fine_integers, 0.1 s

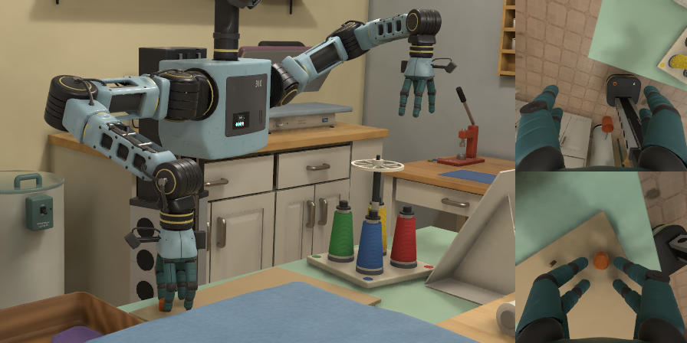R 295 -547 28, 0 -1 -100, -74 67 0, 34, tips 19 -25 131, 19 25 131, -19 25 131, -19 -25 131. L 448 298 316, 0 0 -100, 0 -100 0, 112, tips 19 66 131, 19 -66 131, -19 -66 131, -19 66 131. Base. Camera 1075 -1655 524, -48 86 -19, 87 49 3
29508,-54681,2760,12692,-28679,71,3354,1851,-2502,13082,1857,2471,13101,-1857,2518,13075,-1857,-2467,13123,44831,29799,31589,-31416,-12,32,11170,1857,6610,13104,1857,-6610,13103,-1857,-6609,13103,-1857,6614,13101,0,0,0

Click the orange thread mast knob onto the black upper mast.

29534,-54661,2743,12697,-28679,75,3111,1851,-2299,13082,1857,2216,13101,-1857,2321,13074,-1857,-2215,13126,44856,29782,31583,-31420,-3,17,11170,1857,6610,13104,1857,-6610,13103,-1857,-6609,13104,-1857,6614,13101,8,20,1
